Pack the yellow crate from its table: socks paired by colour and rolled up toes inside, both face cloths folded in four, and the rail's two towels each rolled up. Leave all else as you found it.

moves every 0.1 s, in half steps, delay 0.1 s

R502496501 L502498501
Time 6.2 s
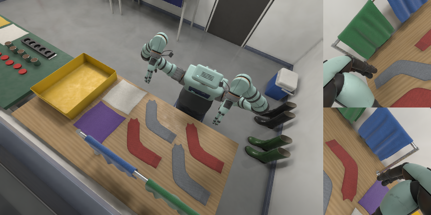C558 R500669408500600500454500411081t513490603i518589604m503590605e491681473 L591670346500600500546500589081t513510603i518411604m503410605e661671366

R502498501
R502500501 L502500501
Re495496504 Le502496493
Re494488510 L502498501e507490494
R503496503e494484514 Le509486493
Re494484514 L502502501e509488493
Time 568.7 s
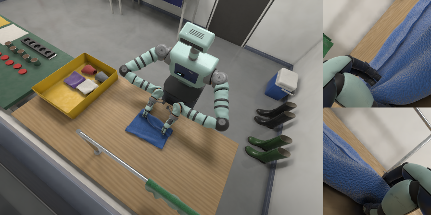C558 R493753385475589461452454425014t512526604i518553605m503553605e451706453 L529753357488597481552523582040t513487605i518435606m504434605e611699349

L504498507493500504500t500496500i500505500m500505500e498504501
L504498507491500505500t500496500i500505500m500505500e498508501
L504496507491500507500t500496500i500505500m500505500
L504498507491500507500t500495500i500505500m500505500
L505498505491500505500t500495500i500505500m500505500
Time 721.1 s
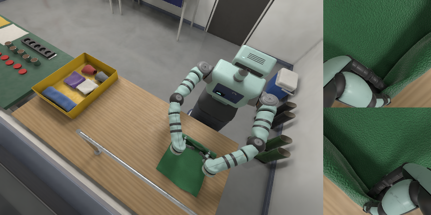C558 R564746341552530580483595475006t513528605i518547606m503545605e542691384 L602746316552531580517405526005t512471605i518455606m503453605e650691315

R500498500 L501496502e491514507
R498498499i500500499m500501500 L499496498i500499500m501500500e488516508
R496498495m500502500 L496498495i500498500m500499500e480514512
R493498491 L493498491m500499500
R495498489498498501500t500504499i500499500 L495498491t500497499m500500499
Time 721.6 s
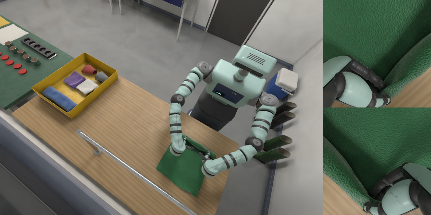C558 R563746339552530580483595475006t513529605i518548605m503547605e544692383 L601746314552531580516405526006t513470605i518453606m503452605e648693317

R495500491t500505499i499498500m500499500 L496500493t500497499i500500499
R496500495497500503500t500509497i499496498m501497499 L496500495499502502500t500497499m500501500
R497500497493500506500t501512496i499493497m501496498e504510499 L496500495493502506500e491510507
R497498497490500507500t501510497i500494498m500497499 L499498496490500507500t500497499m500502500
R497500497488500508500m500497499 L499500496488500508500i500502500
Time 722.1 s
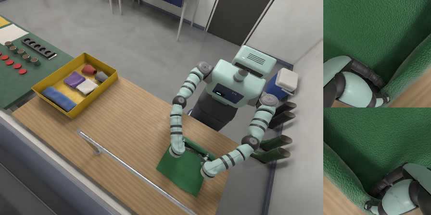C558 R562747336551535579481594471004t513531604i518548605m504547605e547694381 L599747312551535579519406529005t513469605i518452605m503452606e645694319

R497500497488500508500t501510497i500493498e494508508 L499500496488500508500e510508497
R498502499488500508500 L499502498490500507500t500497500
R498502501491500507500t501509497i499494498 L500502500491500507500
R501502502493500504500t500508498 L500502500493500504500t500496499i499502499
R501500502495500504500t500507498i499495498m500498499 L502500501495500504500t500498499i499501499m500500499
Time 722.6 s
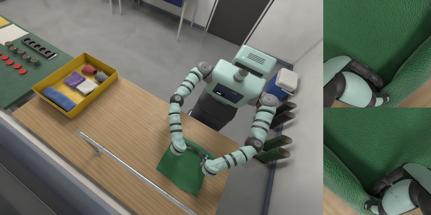C558 R561749334548546575475589461004t513531604i518548606m504547605e542694385 L598749310549546574525411539004t513469605i518452606m503452606e650695316

R501498504495500504500t500504499i500497499m500499500 L503498503495500504500
R503496503495500504500t500498500i500501500m500503500 L503496503495498504500t500501499i500498499m500498499
R503494503493500504500t500497500i500502500m500504500 L502494501493500504500m500498499
R501494502493500504500t500495500i500504500m500506500 L501494502493500506500t501505499i500495499m500495499
R501494502493500506500t500494500i500505500 L501494504491500507500t501505500i500496500m500496500
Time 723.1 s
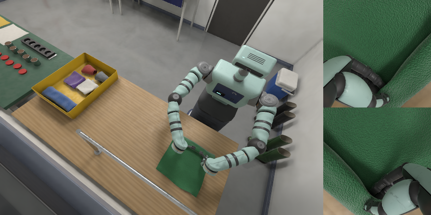C558 R560749334546552572472585456010t513528605i518551606m503551605e539694387 L598749310547552571528415544009t513470604i517450604m503449604e654694314

R501494502491500507500m500504500 L502494501491500507500t500507501i500494501m500495501
R501494502491500505500t500496500i500504500m500504500 L502494501493500506500
R501494502491500505500t500497500i500503500m500504500 L502494501491500505500t500505501i500496501m500495501
R500492500491500507500t500497500i500503500m500504500 L500492500489500505500
R498490499490500507500t500496500i500504500m500504500 L497490497491500507500t500504500i500496500m500496500
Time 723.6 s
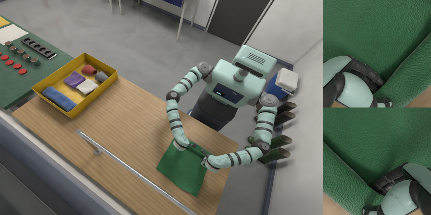C558 R560748334542561567467580449022t512522605i518557606m503557605e536692390 L598748310544561566533420551023t513478605i517443606m503442606e658693312

R496488495490502507500 L496488495491500507500
R494486493490502507500t500496500i500504500m500503500 L496486493490500507500t500504500i500497500m500497500
R493484491490500507500 L495484491490500507500i500497500m500497500
R495484491489500505500t500496500i500504500m500504500 L493482491490500507500t500504500i500497500m500496500
R495482491490500507500m500503500 L493482491488500508500i500497500
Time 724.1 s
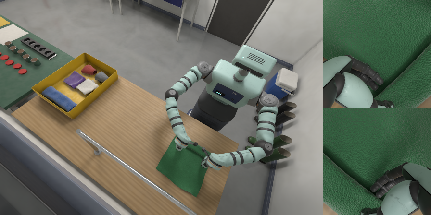C558 R558746331539570560462572442032t512517604i518562606m503562605e534690391 L596745307540569560538428558032t513483605i517438605m503438606e660691311

R494480493486500510500t500497500 L495482491486500510500
R496478495480500512500 L496480493483500513500
R496476495479500514500 L499476496479500514500t500501500
R497472497477500515500 L499472496477498515500
R497472497477500515500m500501500 L496472495477500515500t500501500i500499500m500499500
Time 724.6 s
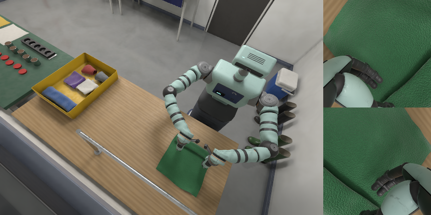C558 R557740328530583546455555430036t512515604i518564606m503564605e529687396 L594741304530583547545444570036t512485605i517436605m503436605e666687309

R496476495477500515500 L496476495477500515500
R495480491477500515500 L496480493477500515500
R493486491479500514500 L493486491479500514500
R492490488481500514500 L492490488481500514500
R489492484481500514500 L489492484481500514500
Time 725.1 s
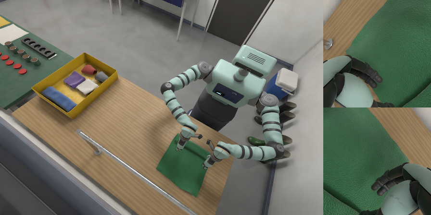C558 R554737325518594528449533421037t512515604i518564606m503565605e526685399 L592737300519594528551466579038t512485605i517436605m503435606e671686307

R486494481480500512500 L486494481481500514500
R486496479480500512500 L485494477480500512500
R483496478482500511500 L485496477482500511500
R483496476484500511500 L483496478484500511500
R486496479486500510500 L486496479486500510500
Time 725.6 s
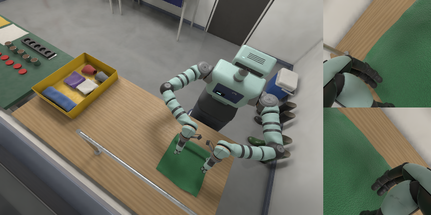C558 R549736317507599512446514417037t512515604i518564606m503565605e526687400 L587736293508599512554486583038t512485605i517436605m503435606e672688307

R489496484488500508500 L489498482488500508500
R493496490493500506500 L493498490491500505500
R499496496497500503500 L499496498497500503500
hold
hold
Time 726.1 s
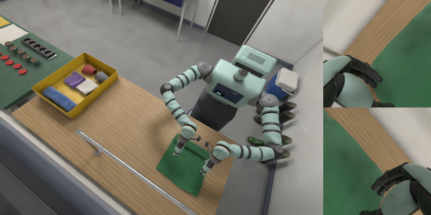C558 R548736314503600506446507416037t512515604i518564606m503565605e526688400 L585736290504600506554493584038t512485605i517436605m503435606e672689308

hold
R509498516496500501500t500499500i500501500 L509498516496500501500t500501500i500499500
R519498532495500504500t500498500i500502500m500502500 L519498532495500504500t500502500i500498500m500499500
R527498544491500507500 L527498544491500507500
R531500551490500507500t501498500i500502500 L533498549490500507500t500502500m500498500
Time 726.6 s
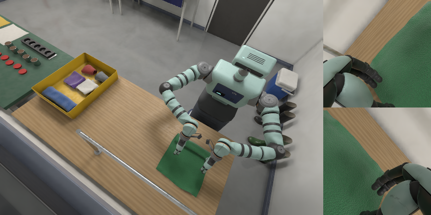C558 R551736320500600501446501416040t512513604i518565606m503566605e524688403 L589736296501600501554498584040t512487605i518434605m503435606e676689307

R532502553490500507500t501498500i500502500m500501500 L534500553490500507500t500502500i500499500
R531502551490500507500t500498500i500502500m500502500 L532504553490500507500i500498500m500498500
R530506548490500507500t500498500i500502500 L531506550490500507500t501502500m500498500
R529508544490500507500t500498500i500502500m500502500 L530506546490500507500t501502500i500498500m500498500
R526508540490500507500t500498500i500502500m500502500 L526506540488500508500t500502500i500498500m500498500
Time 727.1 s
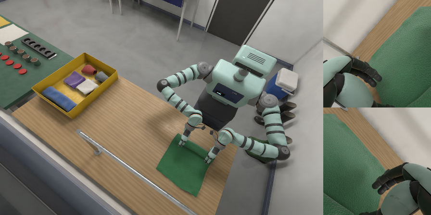C558 R559738333494599490446488417045t513511604i518568606m503568605e520690409 L597738309493599490554512583045t513489605i518432605m503432606e683691306

R523508537490500507500t500498500i500502500m500502500 L523510537488500508500t500502500i500498500m500498500
R519508532488500508500t500498500i500502500m500502500 L520510534490500507500t500502500i500498500m500498500
R518510528488500510500t500497500i500502500m500502500 L516510529490500507500t500503500i500498500m500498500
R515514523490500509500 L515512523488498508500i500498500
R511514518490500507500t500498500i500502500m500502500 L511514518488498508500t500502500i500498500m500498500
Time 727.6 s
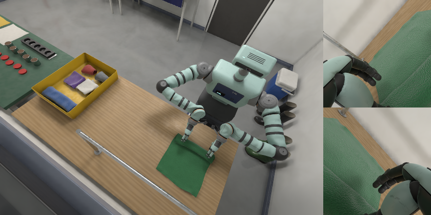C558 R563741341486597479447475419051t513508605i518571606m503571605e520695411 L601741317486597479552526581051t513492605i518429605m503429606e684697307

R507514510491500507500 L507514510489500505500
R504516507493500506500 L504514507493500504500
R503518503495500504500e502512499 L501520504497500503500e499512502
R503522503 L501524502e498510501
R501524502 L502524501
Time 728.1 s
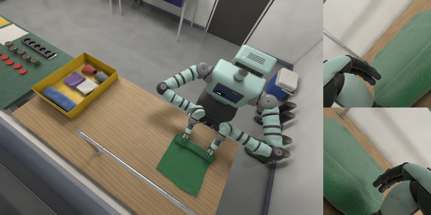C558 R564746342482595473449468420053t512507605i518572606m503572605e521699412 L602746318482595473551532580053t513493605i518428605m503428605e684701308

R501524502 L502524501
R502518501 L501518502
R502514501t500503500i500498500m500497500 L501514502t500498500i500502500m500503500
R500508500497500503500i500499500m500499500 L501508502497500503500t500497500m500501500
R500500500493500504500t501508500i499496500m500497500 L500500500491500505500t500492500i500505500m500503500
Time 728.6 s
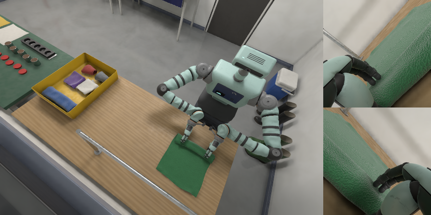C558 R564752342482594472449467421050t513509605i518571606m503571605e522704412 L602752318482594472551533579050t513492605i518429605m503429606e684706309

R500498500491500505500t500504500i500497500m500496500 L500498500489500505500t500497500m500504500
R499500498490500507500t500504500i500496500m500495500 L498500499491500507500t500498500i500502500m500502500
R499498498490500507500t500503500i500495500m500495500 L499498498491500507500t500493499i500505499m500504499
R499500498491500507500t500504500i500495500m500495500 L499500498490500507500t501486498i500510499m500506499
R498500499491500507500i500495500m500495500e503502497 L499500498490500507500t501484497i500511499m500507499
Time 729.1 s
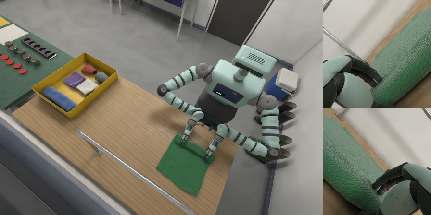C558 R563752341477590464451457424037t513515604i518565606m503565605e523707412 L601752317477590464549543576034t513482604i518437605m503435605e684709310

R498500499490500507500t500504500i500494500m500495500 L499498498490500507500t501486497i500510499m500507499
R499500498490500507500t500503500i500494500m500495500 L498498499491500507500t501490497i500508498m500507499
R500500500490500507500t500503500i500493500m500494500 L498500501491500507500t500492498i500507498m500507499
R498500499490500507500t500503500i500494500m500494500 L500500500489500505500i500506499e494502502
R498500499491500505500t499503500i500493500m500494500 L499498498489500505500t500495499i500506499m501504499
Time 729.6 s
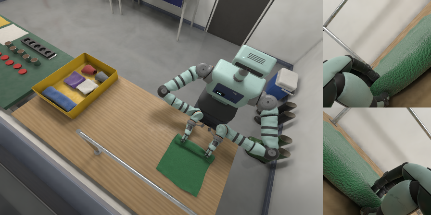C558 R563753340471585456454447429023t513521604i518556606m503557606e523709413 L601753316472585456546553572011t514469601i518447604m503444604e684711311

R499500498491500505500t499503500m500494499 L499498498491500507500t500495499m501504500
R499500498491500507500t499504500 L499500498491500507500t500494499i499506499m500504500
Rt500504500 Lt500493498i499507498m500504499
Rt500504500m500499500 Lm500505499
R501498502498500501500i500495499 Lt500493498i500508498
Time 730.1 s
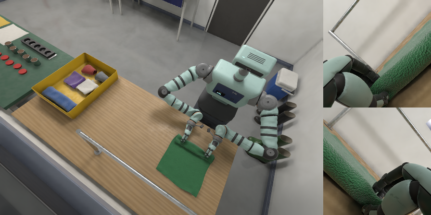C558 R562753339468582451456442431015t513524605i518552606m503552605e524711413 L600753315468581451544558568009t514468602i517447604m504446604e684712311

Rt501508498i500491497m500496499 L501498502
Rt501514496i499487496m500494498 Lt500492498i500508498
Rt501512496i499491497 Li500509497m500505498
Lt500491497
Rt501508498
R500496500502500499500t501506499i500495499m500498500 L500496500502500499500
R500494500505500496500t501504499i500496499 L500494500505500496500
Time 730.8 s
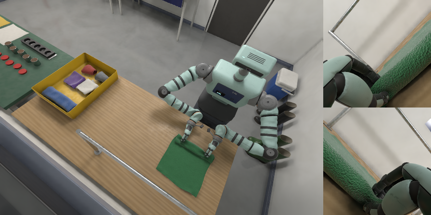C558 R562753339468581451456442432009t512527604i517547605m503549605e524711413 L600753315469581451544558568008t514468602i518448605m503447605e684712311

R500492500510500493500 L501492502509500493500
R501490502514500492500t500504499 L501490502512500492500
R502486501514500490500i500497499e494474493 L502490501516500489500m500505499
R503486503516500489500t500504500i500500499m501500500 L503488503516500489500
R503488503518500489500t500503500i500502500m500501500 L502486506518500489500
